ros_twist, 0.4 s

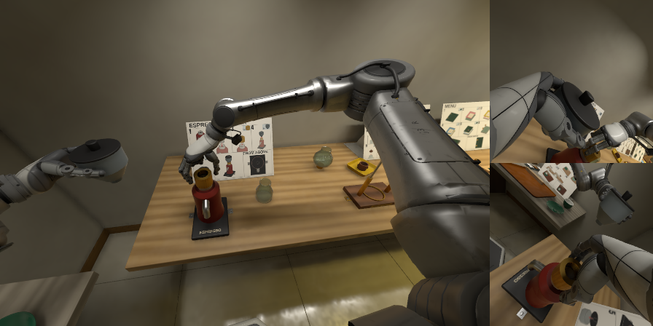R 564 32 222, 0 0 -100, -13 99 0, 71, tips 11 7 134, 25 95 135, 7 95 135, -11 43 71. L 564 279 338, 15 -98 -15, -99 -15 0, 98, tips 9 6 133, 26 -109 135, 7 -107 135, -11 -107 132. Base. Head -13 39. Camera 139 -18 608, 75 -17 -63, -22 -98 0

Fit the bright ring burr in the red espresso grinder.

right_twist: {linear: {x: 0.000, y: 0.002, z: 0.001}, angular: {x: 0.00, y: 0.00, z: 1.91}}
right_gripper: {position: 0.069}
right_thumb: {thumb_x: 0.000, thumb_y: 0.006, thumb_z: 0.000}
right_index: {index_x: 0.000, index_y: -0.004, index_z: 0.000}
right_middle: {middle_x: 0.000, middle_y: -0.003, middle_z: 0.000}
right_ring: {ring_x: 0.000, ring_y: 0.000, ring_z: 0.000}
left_twist: {linear: {x: -0.001, y: 0.002, z: 0.000}, angular: {x: 0.00, y: 0.00, z: 0.00}}
left_gripper: {position: 0.083}
left_thumb: {thumb_x: 0.000, thumb_y: 0.002, thumb_z: 0.000}
left_index: {index_x: 0.000, index_y: 0.000, index_z: 0.000}
left_middle: {middle_x: 0.000, middle_y: 0.000, middle_z: 0.000}
left_ring: {ring_x: 0.000, ring_y: 0.000, ring_z: 0.000}
cmd_vel: {linear: {x: 0.000, y: 0.000}, angular: {z: 0.000}}
head: {pan: 0.00, tilt: 0.00}
